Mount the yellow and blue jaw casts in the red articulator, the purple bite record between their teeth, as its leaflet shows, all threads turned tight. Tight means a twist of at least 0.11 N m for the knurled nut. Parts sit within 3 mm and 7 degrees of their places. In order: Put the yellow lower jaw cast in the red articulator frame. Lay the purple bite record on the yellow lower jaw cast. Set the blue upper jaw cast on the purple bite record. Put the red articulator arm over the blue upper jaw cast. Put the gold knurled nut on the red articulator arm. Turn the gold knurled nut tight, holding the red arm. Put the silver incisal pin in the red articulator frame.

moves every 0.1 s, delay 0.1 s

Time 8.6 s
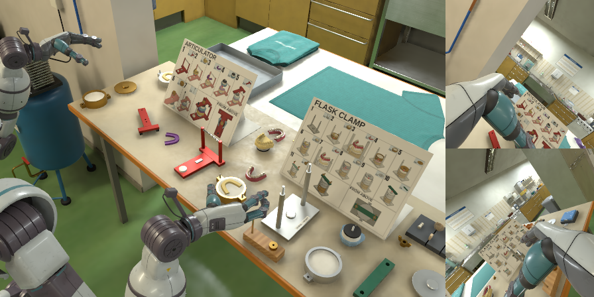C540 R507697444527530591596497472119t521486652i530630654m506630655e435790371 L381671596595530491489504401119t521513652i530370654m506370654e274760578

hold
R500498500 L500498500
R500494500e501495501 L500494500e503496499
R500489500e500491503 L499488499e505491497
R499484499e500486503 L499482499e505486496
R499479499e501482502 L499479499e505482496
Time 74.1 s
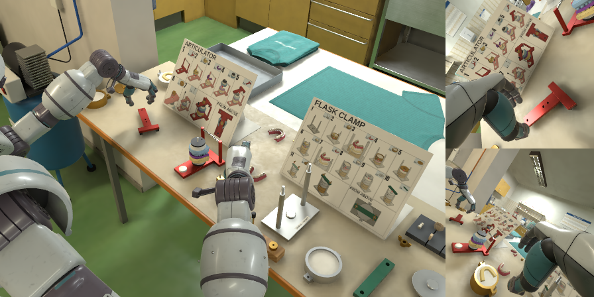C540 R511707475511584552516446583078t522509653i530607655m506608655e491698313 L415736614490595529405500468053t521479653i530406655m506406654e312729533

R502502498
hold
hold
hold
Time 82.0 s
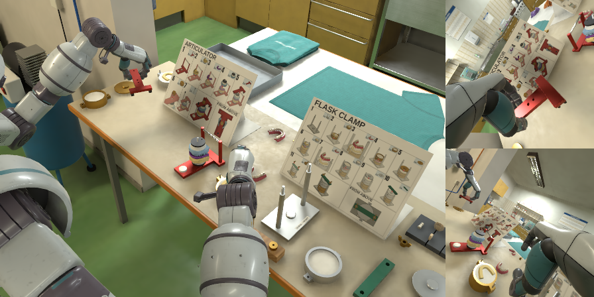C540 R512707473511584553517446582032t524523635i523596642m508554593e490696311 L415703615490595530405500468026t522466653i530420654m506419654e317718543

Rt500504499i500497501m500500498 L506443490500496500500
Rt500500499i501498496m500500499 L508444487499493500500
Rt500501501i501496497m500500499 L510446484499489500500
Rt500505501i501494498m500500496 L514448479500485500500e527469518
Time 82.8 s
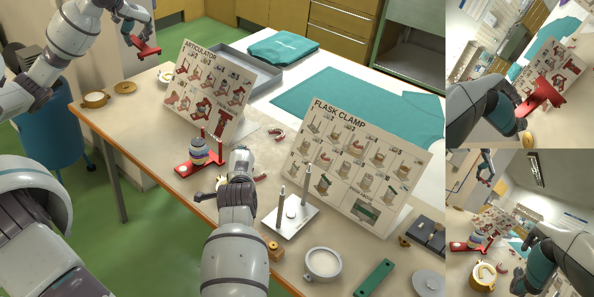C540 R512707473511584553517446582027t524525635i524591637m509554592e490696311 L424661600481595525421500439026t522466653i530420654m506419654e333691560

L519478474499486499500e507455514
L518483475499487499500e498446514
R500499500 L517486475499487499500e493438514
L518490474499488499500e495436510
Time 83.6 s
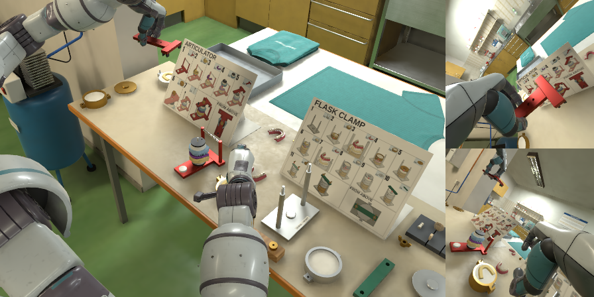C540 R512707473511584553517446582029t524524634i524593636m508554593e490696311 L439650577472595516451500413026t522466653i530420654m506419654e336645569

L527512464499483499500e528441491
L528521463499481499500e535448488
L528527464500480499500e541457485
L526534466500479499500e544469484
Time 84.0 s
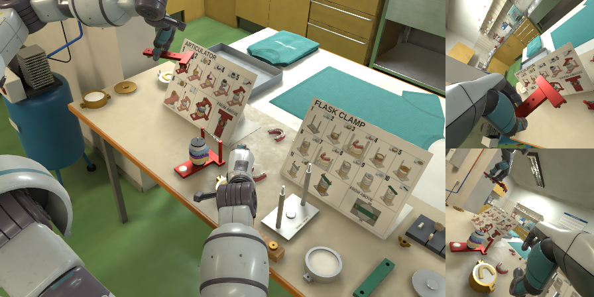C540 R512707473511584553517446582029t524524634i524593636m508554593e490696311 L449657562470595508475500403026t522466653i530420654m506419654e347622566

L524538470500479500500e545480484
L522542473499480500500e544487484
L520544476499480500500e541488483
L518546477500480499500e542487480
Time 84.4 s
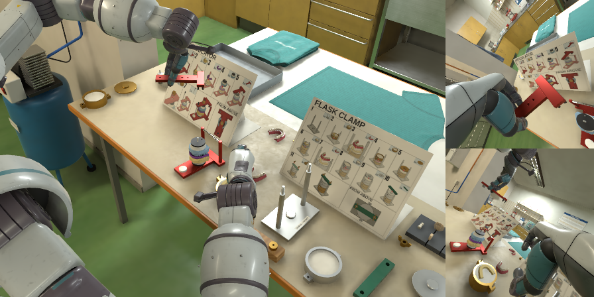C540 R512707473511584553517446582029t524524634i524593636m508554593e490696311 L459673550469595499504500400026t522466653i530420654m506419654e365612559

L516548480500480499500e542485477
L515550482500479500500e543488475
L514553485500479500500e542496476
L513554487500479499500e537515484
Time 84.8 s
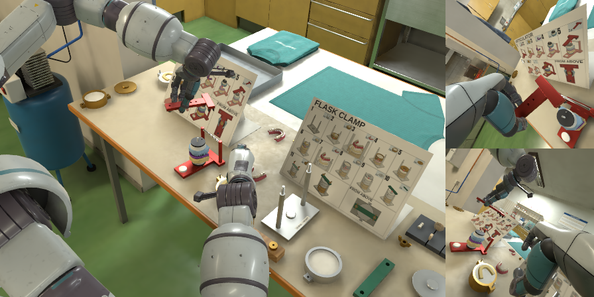C540 R512707473511584553517446582029t524524634i524593636m508554593e490696311 L465693541470595490533500406026t522466653i530420654m506419654e383607550

L510552489500480499500t502471491i500520494e529529492
L508548491500482500500e522534496
L505536494500486500500e517526496
L504524495500491499500
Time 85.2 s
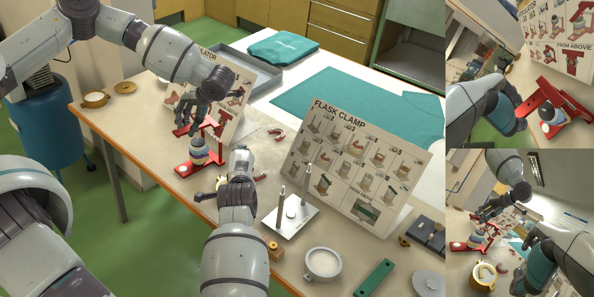C540 R512707473511584553517446582029t524524634i524593636m508554593e490696311 L470714537474595482557500418026t521466653i530420655m506419654e396616545

L502512497501495499500
hold
L500500500500500500500
hold
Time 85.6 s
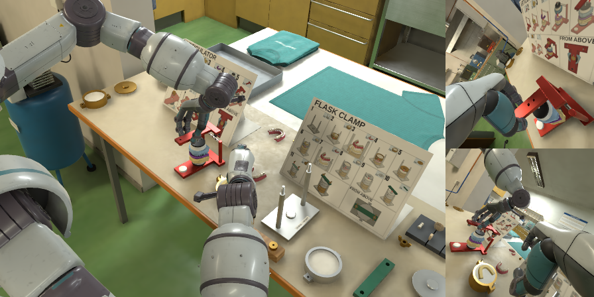C540 R512707473511584553517446582029t524524634i524593636m508554593e490696311 L470719535476595481563500422026t521466653i530420655m506419654e399621544

hold
L500501500
L500502500501500499500
L500503500
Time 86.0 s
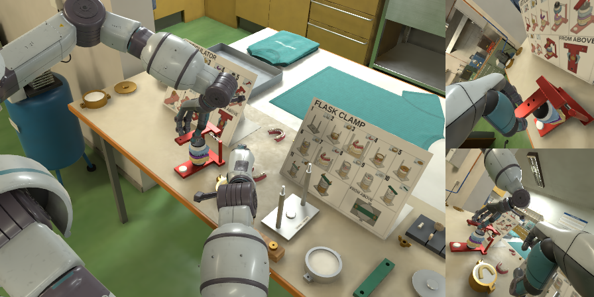C540 R512707473511584553517446582029t524524634i524593636m508554593e490696311 L471719536476595481562500422026t521466653i530420655m506419654e399621545

L500504500501499499500
L500504500501499499500
L500505501501499498500
L500505501
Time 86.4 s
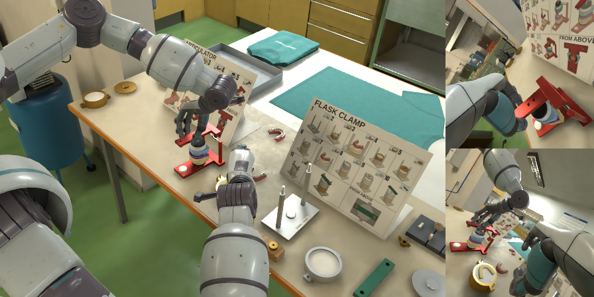C540 R512707473511584553517446582029t524524634i524593636m508554593e490696311 L471721536478596482563500422026t521466653i530420655m506419654e399622545

L499505500
L499505500
L500505500
L500505500
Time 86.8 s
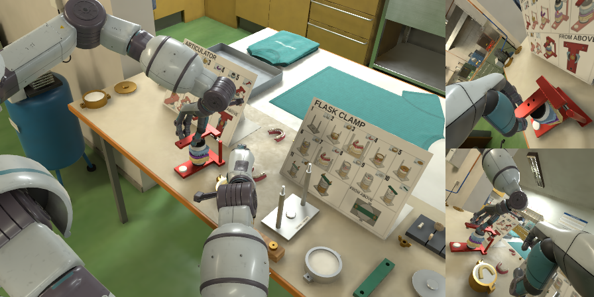C540 R512707473511584553517446582029t524524634i524593636m508554593e490696311 L470723536479596482563500423026t521466653i530420655m506419654e398623545

L500505500
L500505500501500500500
L500505500
L500504499
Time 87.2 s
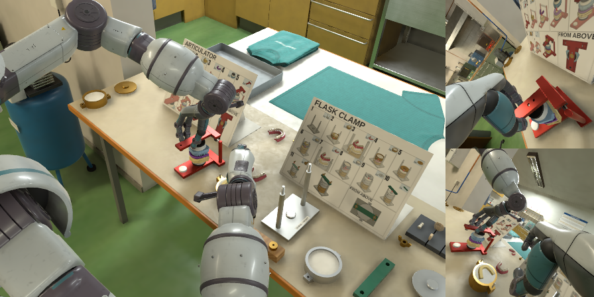C540 R512707473511584553517446582029t524524634i524593636m508554593e490696311 L470725536479596483563500423026t521466653i530420655m506419654e399625545

L500504500
L500505500
L500505500t504471491m500510497
L500504500
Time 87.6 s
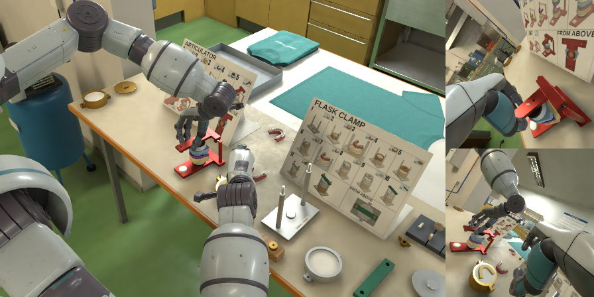C540 R512707473511584553517446582029t524524634i524593636m508554593e490696311 L470727536478596483563500423026t521466653i530420655m506419654e399626545

hold
hold
Lt503474492i499517495m500509497
Lt501488497i500508498m500504499
Lt500501500i501500500m501500500
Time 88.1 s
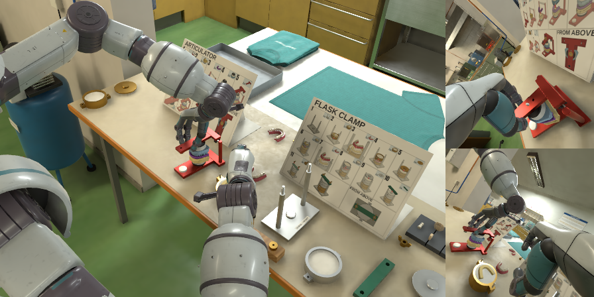C540 R512707473511584553517446582029t524524634i524593636m508554593e490696311 L470728536479596483563500423026t521466653i530420655m506419655e399626545

Li500499500m500499500
hold
Lt501500500i500499500m500499500
Lt500501500i500498500m500498500
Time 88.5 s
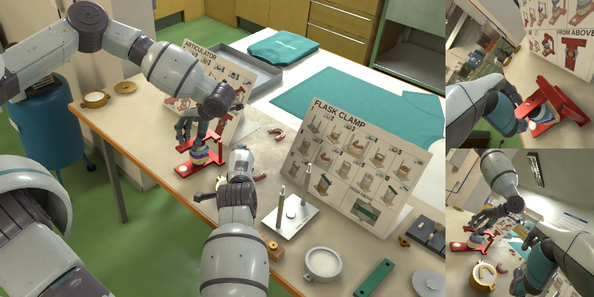C540 R512707473511584553517446582029t524524634i524593636m508554593e490696311 L470728536479596483563500423030t521468653i530418655m506418655e399626545

Lt500505500i500493500m500494500
Lt500508499i500491499m500492499
Lt500506500i499494500
Lt500502500m500497500
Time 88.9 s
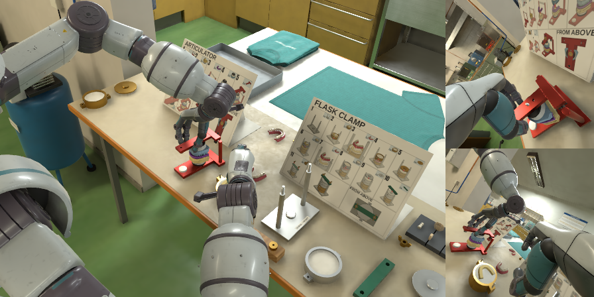C540 R512707473511584553517446582029t524524634i524593636m508554593e490696311 L470728536479596483563500423043t521474653i530411655m506411654e399626545

hold
hold
Lt500499500
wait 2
R499501495499499501500t500502499i500498499 L500497500
R499502488497498501500t500504499i500495499 L500493500
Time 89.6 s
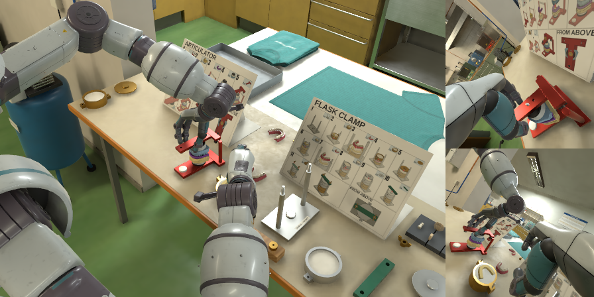C540 R512707473511584553517446582029t524524634i524593636m508554593e490696311 L470728536479596483563500423045t521474653i530410655m506409655e399626545

R500501477494495501500 L499487500500501500500
R501501468491493501500t500501500i500499500 L498484501501504500500t500501500i500499500m500499500e496486500
R508501459489491501500t500503499i500498499m500500499 L495483504502509500500t500504500i500496500m500497500e494481500
R514503455487489502500t501500500i500499500m500500501 L493484506503514500500
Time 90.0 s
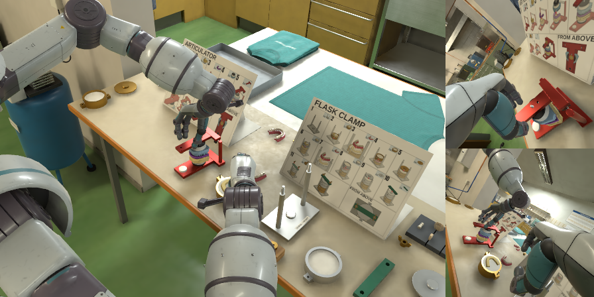C540 R512708462507589546511454588024t524527634i525589635m508554593e492682303 L470723537478596485560501420045t521475653i530409655m506409655e398623545

R524507457486488502500t500501500i500498500m500500501 L489487509504519500500
R530513463486488501500t501504499i501495499m500500498 L486490512505523499500m500499500
R534523473486488501500t500501500i500500501m500501500 L485492513506525498500
R535531482486488500500i500501500m500500501 L485491513506526498500e473477509
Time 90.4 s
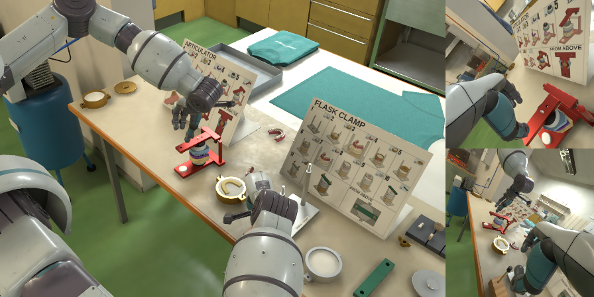C540 R521712445500596529497471596019t525530633i525585634m509554592e492664296 L465718541476597497536506407052t521478653i530406655m506406655e393615547

R532541491485488499500m500500501 L484492513506526497500e470476509
R530546497485488498500i500501500 L483493514505526497500e464480512
R525547503486489497500 L482493514505527496500e454495520
R521543505488491497500 L481493515504527496500e443510527
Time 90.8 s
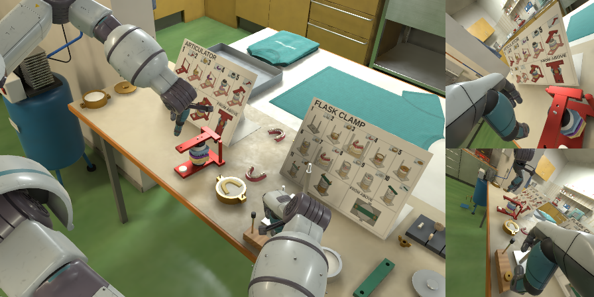C540 R534729440497599511481489598021t524529633i525587635m508554593e496678307 L459714547481597513499513401052t521478653i530406655m506406655e380606551

R514533505491493498500 L480494516504527495500e433524531
R509520504494496498500 L480494517504527494500e427526528
R503511502 L479496516503527493500e422525523
L480494515502527493500e418526517
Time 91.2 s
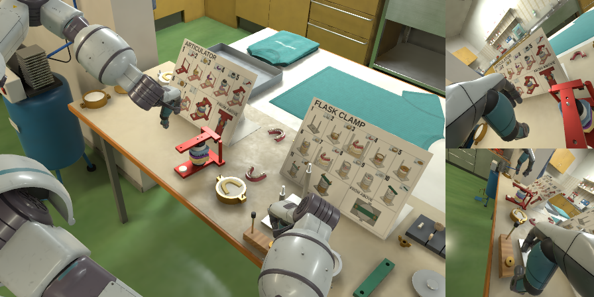C540 R540741442499600500473500596021t524529633i525588635m508554593e499688318 L452712554495597524463521409052t521478653i530406655m506406655e355613562

L481494515502526493500e416529512
R500500500 L481495516501526493500e415533505
L481498518500525493500e416531499
L481495519500525492500e419522492
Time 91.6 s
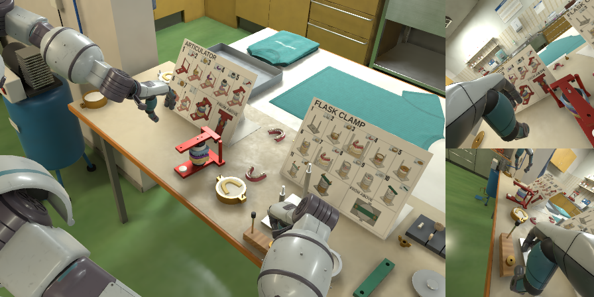C540 R540741441500600500473500596021t524529633i525588635m508554593e499688319 L445709560512596525434527430052t521478653i530406655m506406655e323624568

L481499518499525493500e427520488
L482498517499525493500e434524485
L483497518499522493500
L484500517498518494500
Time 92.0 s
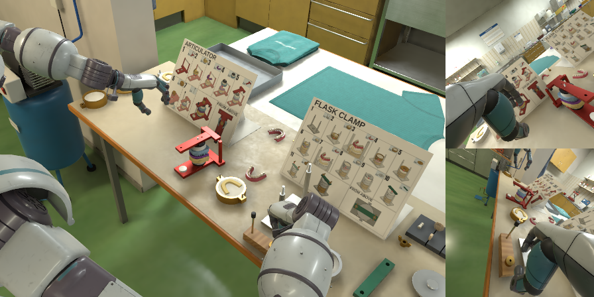C540 R540741442500600500473500596021t524529633i525588635m508554593e499688319 L439708566528594519416534457052t521478653i530406655m506406655e294632564

L488500514498513496500e473509490
L492500510498508497500e482509493
L496501505
L499499503
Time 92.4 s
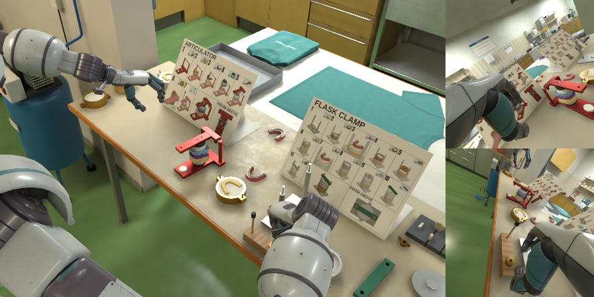C540 R540741442500600500473500596021t524529633i525588635m508554593e499688319 L435708571535593512412537470052t521478653i530406655m506406655e282636560

hold
hold
R500500500
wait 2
R498503500500499500500
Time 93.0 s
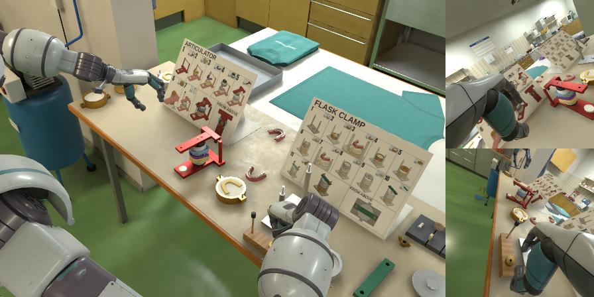C540 R540741442500600500473500596021t524529633i525588635m508554593e499688319 L434708571535593512412537470052t521478653i530406655m506406655e281637559

R495507500
R492512501
R491515501501500499500
R493513501
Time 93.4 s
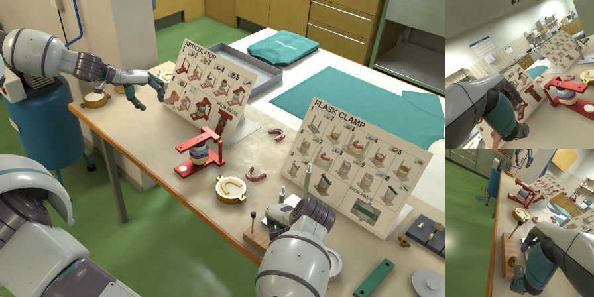C540 R537745442500600500472500596021t524529633i525588635m508554593e498689318 L434708571535593512412537470052t521478653i530406655m506406655e281637559

R497508500
R500504500
hold
hold
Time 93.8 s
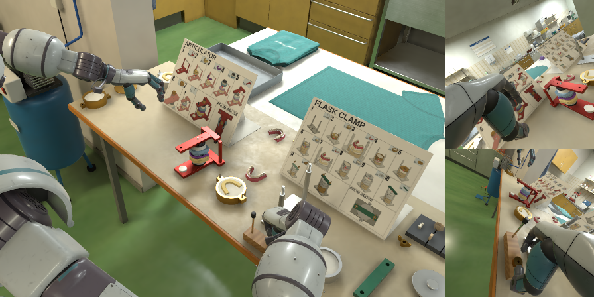C540 R536748442501600501472500596021t524529633i525588635m508554593e497690318 L434708571535593512412537470052t521478653i530406655m506406655e281637559

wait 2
R500501499
R500504500
R500505500
R500505500
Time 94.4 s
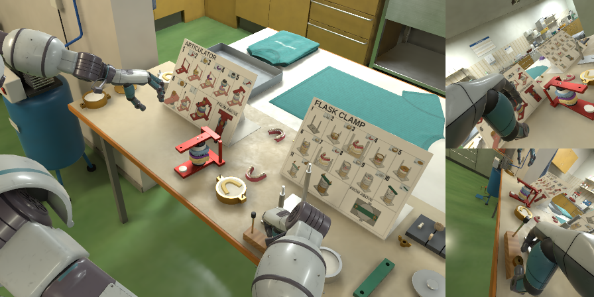C540 R536749442501600501472500596021t524529633i525588635m508554593e497690318 L434708571535593512412537470052t521478653i530406655m506406655e281637559

R500505500
R500505500
R500505500
R500504500
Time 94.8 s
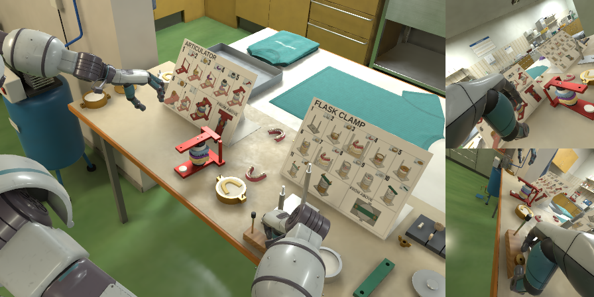C540 R536751442501600501472500596021t524529633i525588635m508554593e497691318 L434708571535593512412537470052t521478653i530406655m506406655e281637559

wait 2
Rt500502500i500499500
R500500500t500505500i501495500
Rt500509500i501492500
Rt500510500i501490501
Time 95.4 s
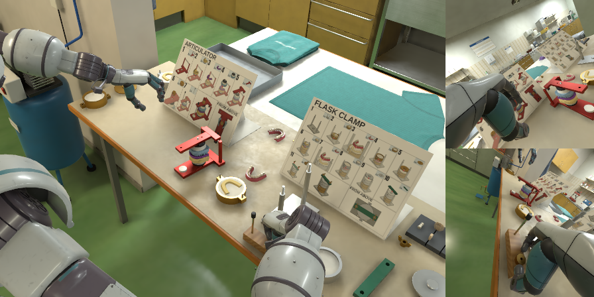C540 R536752442501600501472500596019t524531633i525586635m508554593e497692318 L434708571535593512412537470052t521478653i530406655m506406655e281637559

Rt500508500i500495501
Rt500501500i499500500
Rt500495499i500499499m500500499
Rt500497498i501496498m500499496
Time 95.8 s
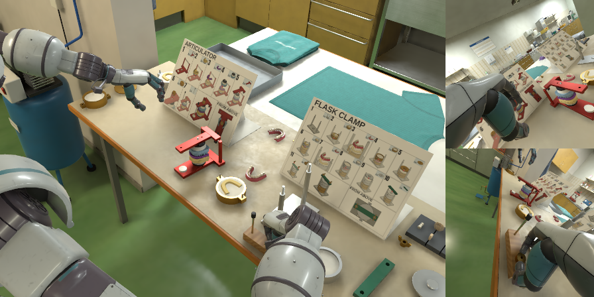C540 R536751442501600501472500596008t524538634i526579636m509554593e497692318 L434708571535593512412537470052t521478653i530406655m506406655e281637559

hold
Rt500502499i501495499m500500496
Rt500503499m500500496
Rt500504499m500500496
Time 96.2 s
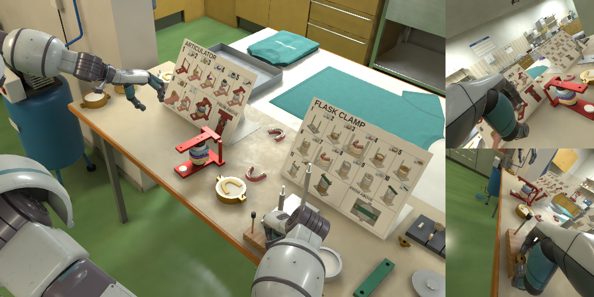C540 R536752442501600501472500596010t524535633i527576635m509554589e497692318 L435708571535593512412537470052t521478653i530406655m506406655e281637559

Ri500496499m500500496
Rm500500496
Rm500500496
Rm500500496
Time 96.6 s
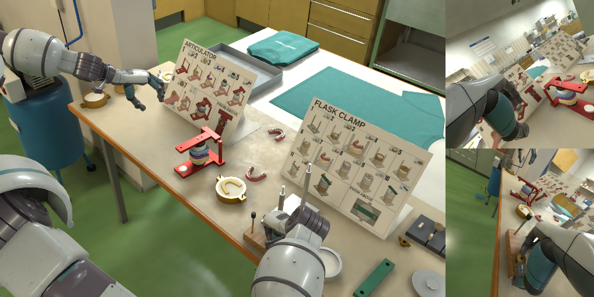C540 R536752442501600501472500596009t524536633i526576635m509554583e497692318 L434708571535593512412537470052t521478653i530406655m506406655e281637559

R500497500
R500493500m500501498
R499483499
R498474499
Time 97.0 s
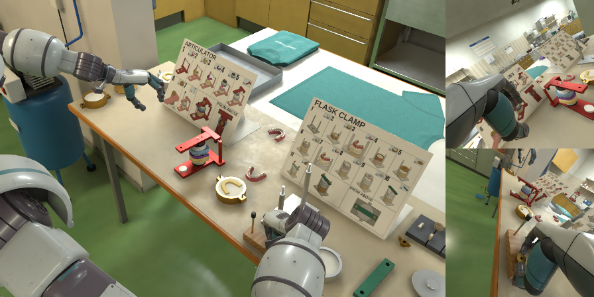C540 R536750442501600501472500596009t524536633i526576635m509554579e497691318 L435708571535593512412537470052t521478653i530406655m506406655e281637559

R497463498
R494455498
R493449498
R491447499e506478494
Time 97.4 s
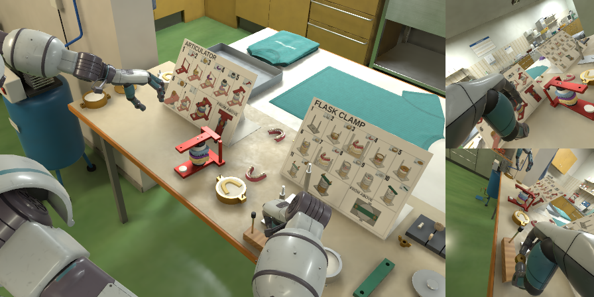C540 R535737441501600501472500596009t524536633i526576635m509555579e498686316 L435708571535593512412537470052t521478653i530406655m506406655e281637559

R488446501
R487446504
R483447508 L500499500
R481450512500499501500
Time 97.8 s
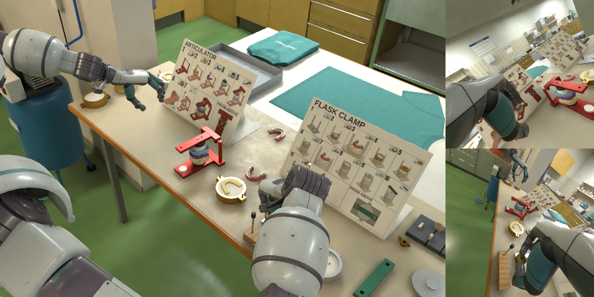C540 R530714442501600501472500596009t524536633i526576635m509555579e501678314 L434708571535593512412537470052t521478653i530406655m506406655e281637559

R477455519500497500500
R475460525500495500500
R472469531500493501500
R471478536499492501500
